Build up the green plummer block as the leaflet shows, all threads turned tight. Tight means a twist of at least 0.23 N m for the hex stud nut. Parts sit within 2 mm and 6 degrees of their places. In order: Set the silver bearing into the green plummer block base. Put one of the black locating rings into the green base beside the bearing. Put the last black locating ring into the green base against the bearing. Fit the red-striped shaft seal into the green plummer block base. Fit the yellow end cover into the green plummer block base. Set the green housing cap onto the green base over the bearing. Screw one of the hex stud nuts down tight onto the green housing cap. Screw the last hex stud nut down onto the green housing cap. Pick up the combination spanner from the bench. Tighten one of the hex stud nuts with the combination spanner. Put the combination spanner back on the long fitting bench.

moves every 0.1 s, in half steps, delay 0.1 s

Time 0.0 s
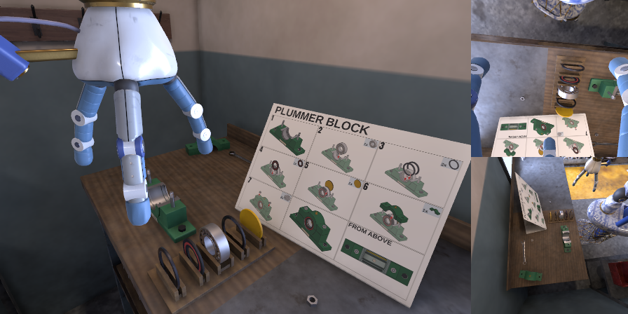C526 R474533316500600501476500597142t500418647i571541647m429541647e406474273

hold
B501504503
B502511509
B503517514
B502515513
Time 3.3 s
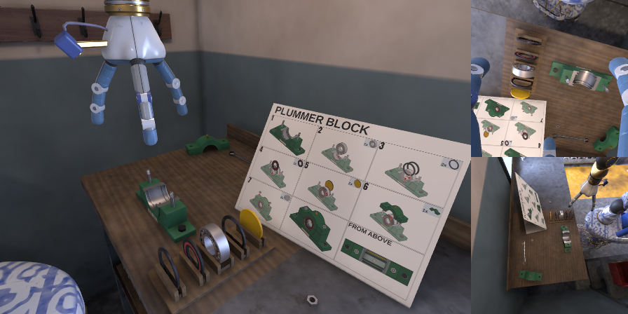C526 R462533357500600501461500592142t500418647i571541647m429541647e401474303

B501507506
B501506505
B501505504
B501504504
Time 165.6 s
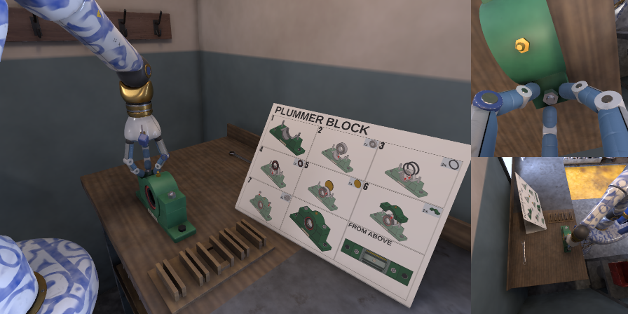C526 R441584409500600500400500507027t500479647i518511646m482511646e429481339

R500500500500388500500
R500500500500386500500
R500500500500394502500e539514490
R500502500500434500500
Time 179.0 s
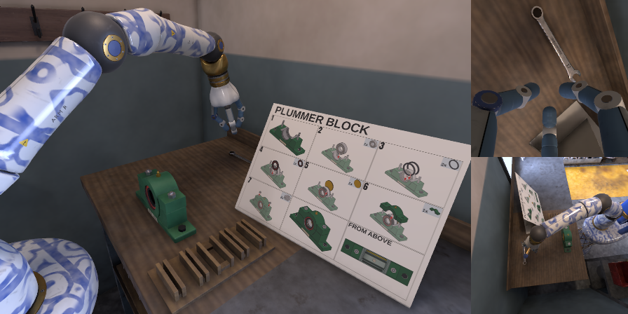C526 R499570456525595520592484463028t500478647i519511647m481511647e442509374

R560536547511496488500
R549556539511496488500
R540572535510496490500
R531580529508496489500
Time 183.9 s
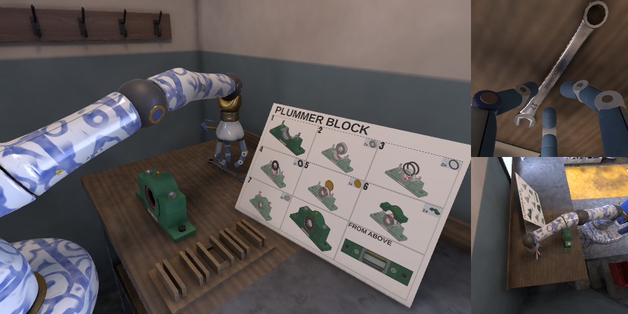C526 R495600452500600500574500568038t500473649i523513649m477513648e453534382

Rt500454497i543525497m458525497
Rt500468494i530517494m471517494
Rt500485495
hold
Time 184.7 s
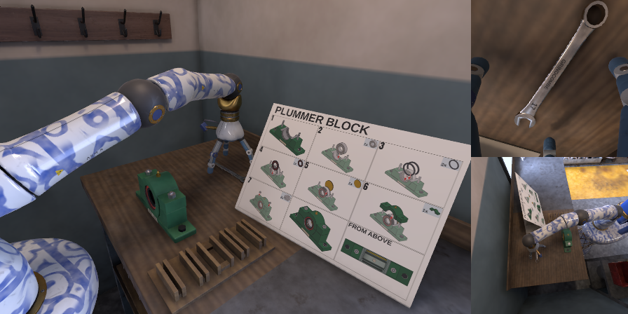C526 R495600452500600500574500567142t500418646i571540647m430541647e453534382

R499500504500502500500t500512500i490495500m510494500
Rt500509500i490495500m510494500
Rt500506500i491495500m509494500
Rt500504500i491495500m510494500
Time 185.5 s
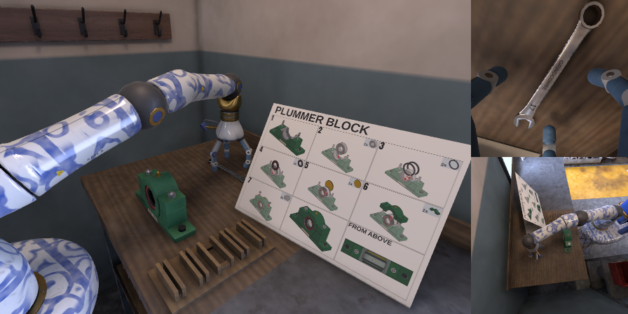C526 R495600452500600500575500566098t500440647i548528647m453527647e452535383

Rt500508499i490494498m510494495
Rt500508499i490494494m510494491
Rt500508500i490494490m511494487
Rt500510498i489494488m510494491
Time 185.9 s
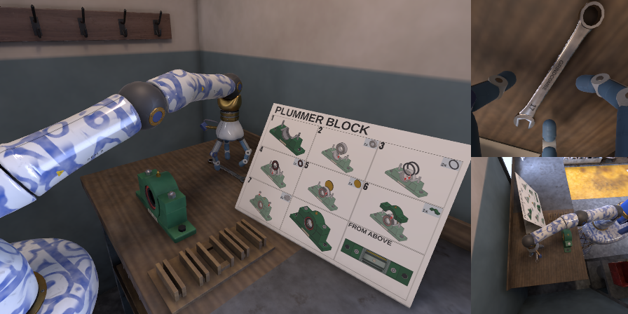C526 R495600452500600500575500566070t500450646i535520643m467519640e452535383

Rt500512493i490494492m508495495
Rt500512489i495497496m503498498
Rt500511489m503498499
Rt500510493i497499499
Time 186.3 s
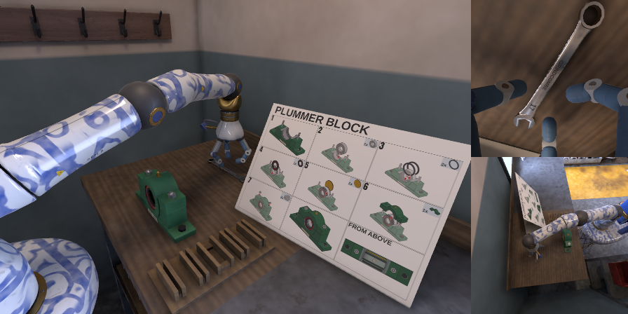C526 R495600452500600500575500566045t500465638i525514633m476514633e452535383

Rt500506498i498499499m501500500
Rt500497504i495497498m504498498
Rt500493503i499499500m501500500
Rt500500498
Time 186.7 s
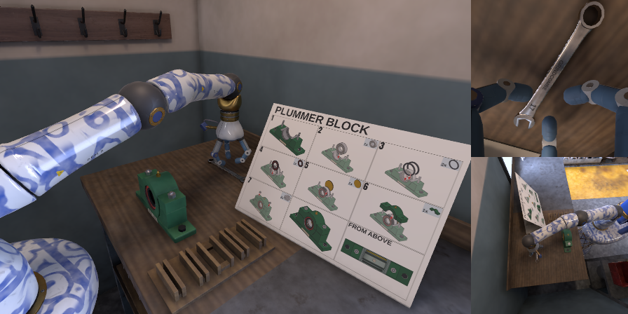C526 R495600452500600500575500566038t500469636i522513632m479512632e452535383

Rt500504496m499501501
Rt500505497
Rt500504499
hold
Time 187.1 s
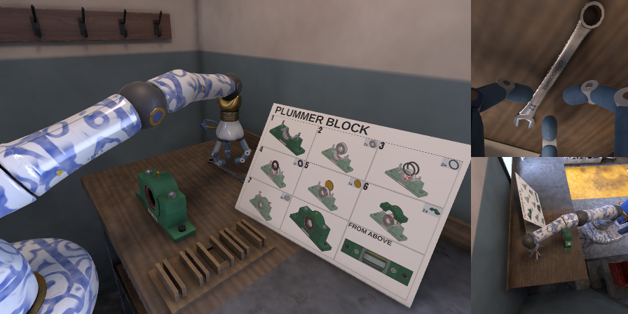C526 R495600452500600500575500566037t500472633i522513633m478513633e452535383

hold
hold
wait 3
R500514500
R500528500
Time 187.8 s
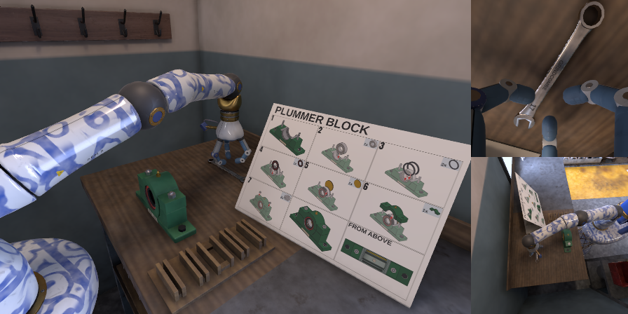C526 R495600452500600500575500566036t500474633i522513633m478513633e452535383

R500532502
R500530500
R500530500
R500526500
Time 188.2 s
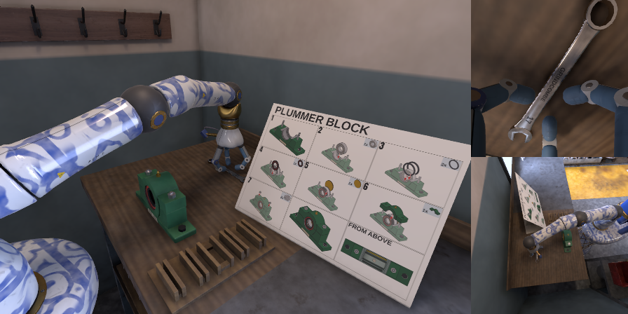C526 R495607453500600500575500566036t500474633i522513633m478513633e453537383

R500516500
hold
hold
Rt500504500i496498500m504497500
hold
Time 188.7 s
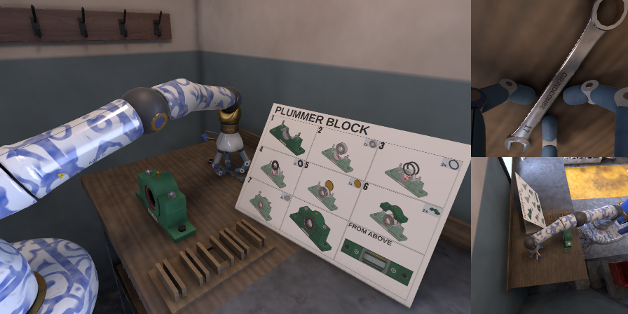C526 R495610453500600500575500566036t500474632i522513632m478513632e453538383

Rt500504500
Rt500503500i496498500m504498500
Rt500503500m504498500
Rt500503500i496498500m504498500
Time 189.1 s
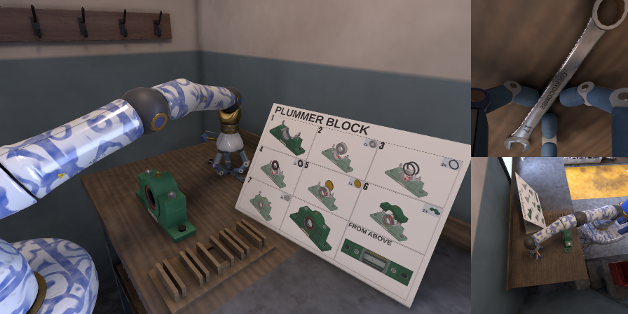C526 R495610453500600500575500566026t500478632i518510632m482510632e453538383

Rt500498500i496498500m504498500
Rm504497500
Ri496497500m504497500
Rm504497500
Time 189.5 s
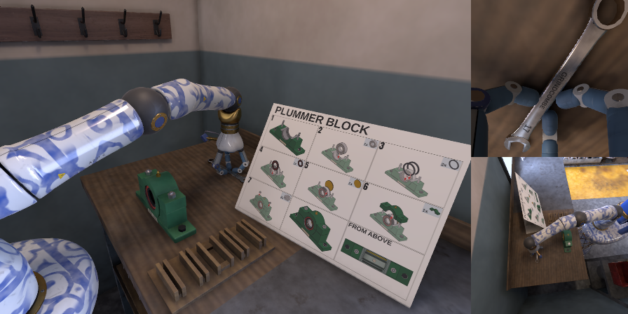C526 R495610453500600500575500566020t500478632i514508632m487508632e453538383

Ri497498500m504497500
Ri496498500m504497500
Ri496498500m504497500
Ri496497500m504497500
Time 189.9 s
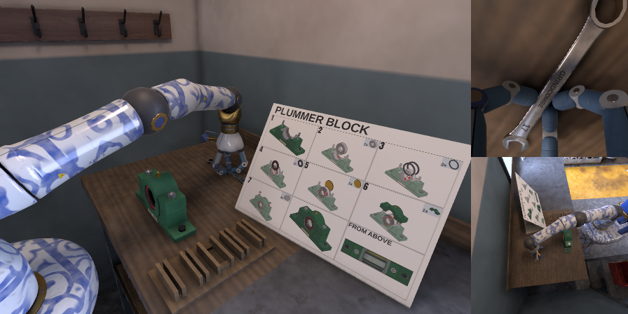C526 R495610453500600500575500566015t500477632i510506632m491506632e453538383

Ri496497500m504497500
Ri496497500m504497500
Rt500504500i499499499m501499499
Rt500506498i497498496m503497496
Rt500506498i496497496m504497496
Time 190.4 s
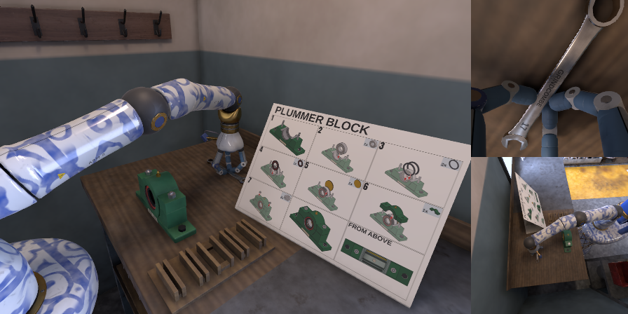C526 R495610453500600500575500566011t500477633i507505633m493504633e453538383

hold
Rt500505498
hold
R500494500
R500480500
R500464500
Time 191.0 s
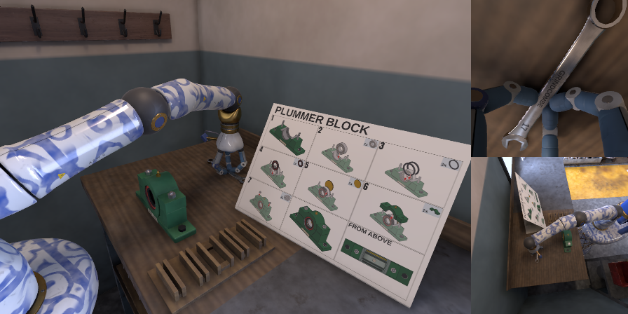C526 R495609453500600500575500566010t500478632i507505632m493505633e453538383

R500452500
R498446498500498500500
R496442497500496500500
R495440495500492500500
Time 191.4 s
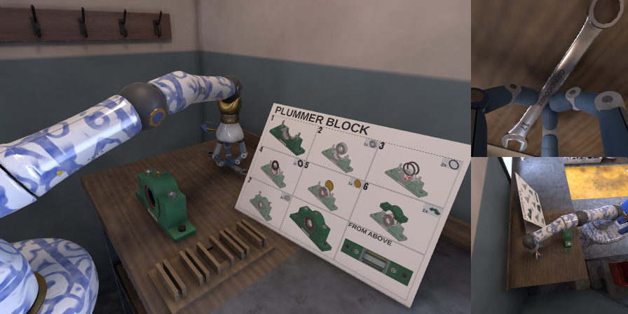C526 R495600453500600500574500567010t500478633i507505632m493505633e452535383

R491438494500488502500
R485434493500488502500
R479434492500486500500
R466436485500484500500
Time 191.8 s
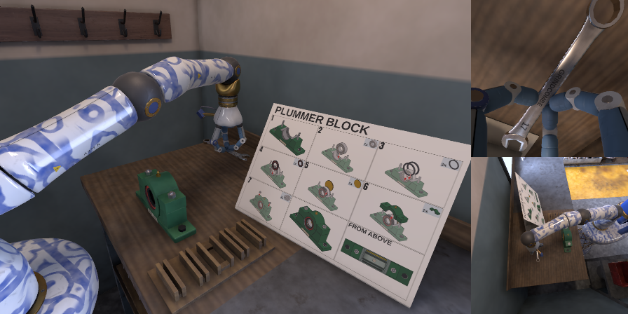C526 R493587451500600500569500572010t500478633i507505632m493504633e451530382

R448442473500484500500
R430456463500482500500e481398441
R415476456500480502500
R408490453500480502500
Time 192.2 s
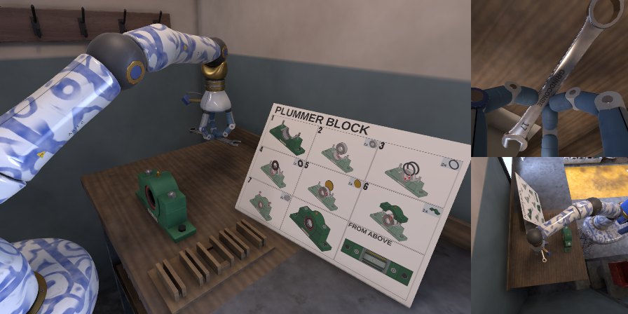C526 R482575446500600501559499580010t500478633i507505632m493504633e447511373

R404496452498480502500
R402498452498480502500
R406500452500480502500
R404498450500478502500
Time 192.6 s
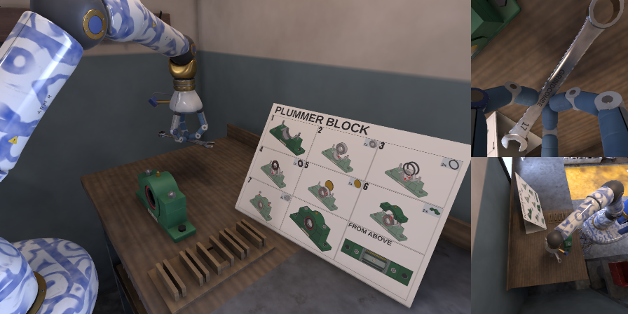C526 R461574436500600500547499588010t500478633i507505633m493504633e438494360

R404496452500478502500
R403498454498478502500
R406498452498480502500
R405498454500480502500
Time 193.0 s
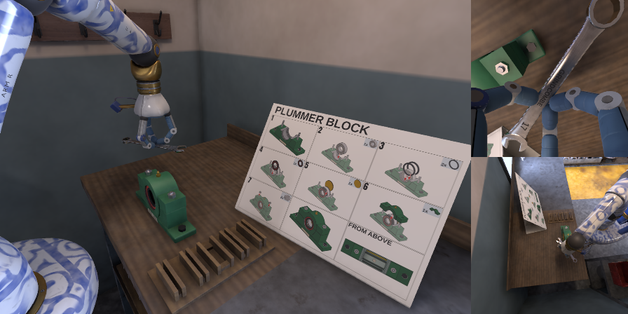C526 R441574425501600501531499595010t500478633i507505632m493504633e427484350

R405500454500480502500
R413508458498480502500
R424518462498482502500
R442528472500486502500
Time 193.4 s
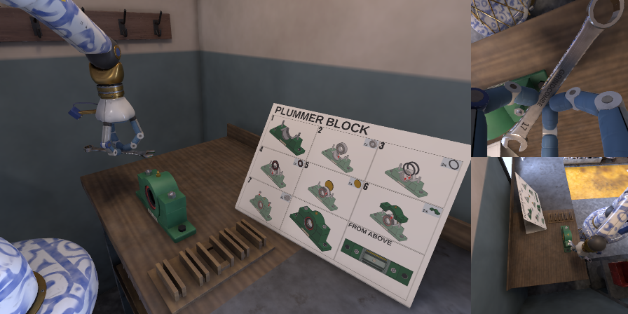C526 R421575415501600501517499599010t500478633i507505632m493504633e416479341

R463538482500492502500
R481542492
R493536496
R498524500
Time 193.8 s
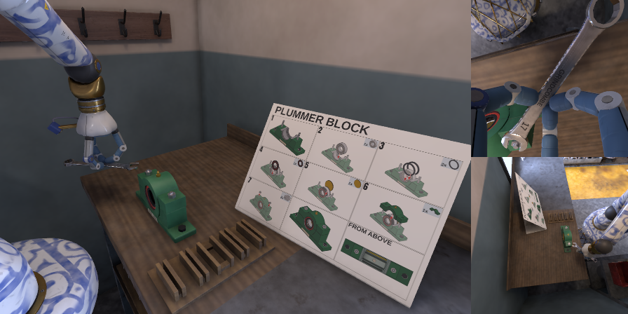C526 R412583411500600500510500599010t500478633i507505633m493504633e414478341

R500510500
hold
hold
R508500502496498501500
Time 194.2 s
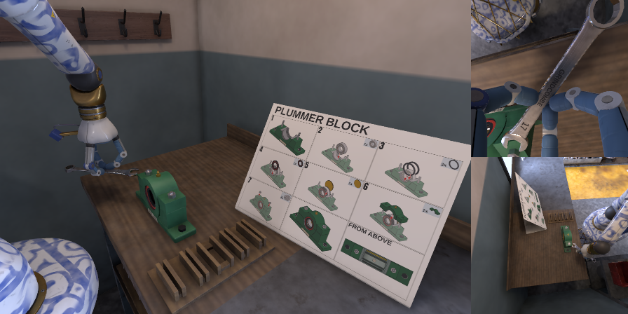C526 R411586411500600500510500599010t500478633i507505632m493504633e416479343

R515502505491498502500
R517504506489500502500e526512522
R514504503492500500500e523512517
R510502502
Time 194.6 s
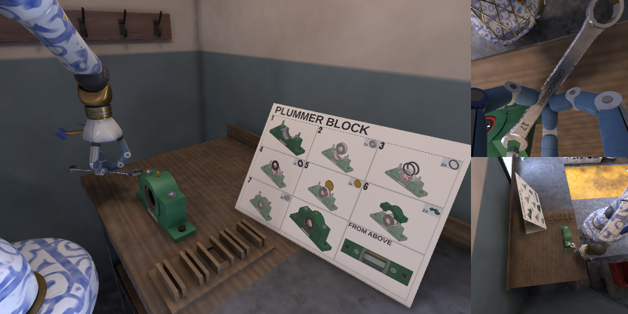C526 R414587411499600495509505599010t500478633i507505633m493504633e419481346

R508502502
hold
hold
hold
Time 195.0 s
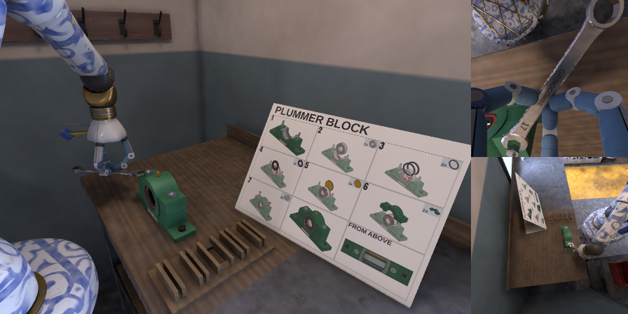C526 R416588412499600493509507599010t500478633i507505632m493504633e421482347

R502498500
R504498501
hold
R502500500
R504500501
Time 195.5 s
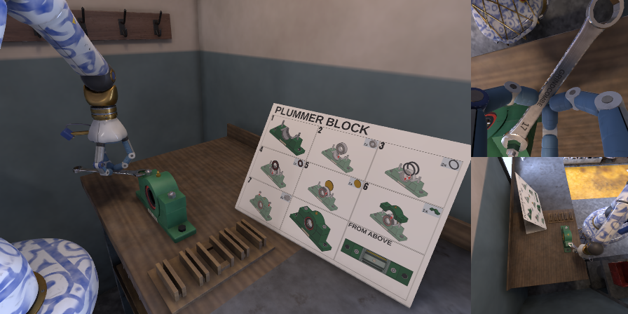C526 R416588412499600494509507599010t500478633i507505632m493504633e421482347

R504498501
R504498501
hold
R504500499
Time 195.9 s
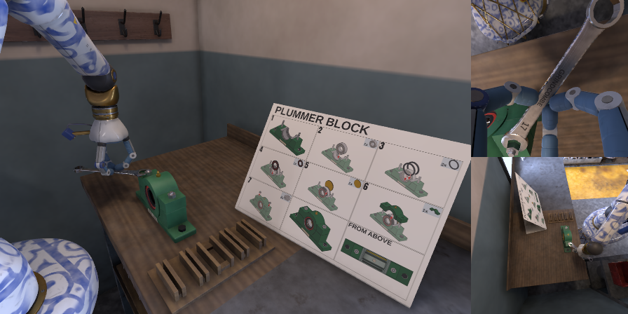C526 R417588412499600494509507599010t500478633i507505632m493504633e421482348

R506498499
R508498502
R510498502
R510500502
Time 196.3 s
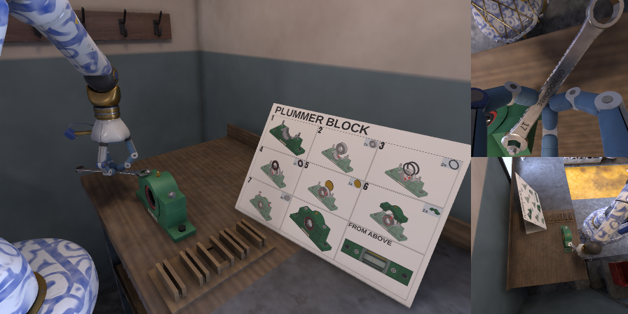C526 R418588412499600494509507599010t500478633i507505633m493504633e422482348

R508498500
hold
R502498500
hold
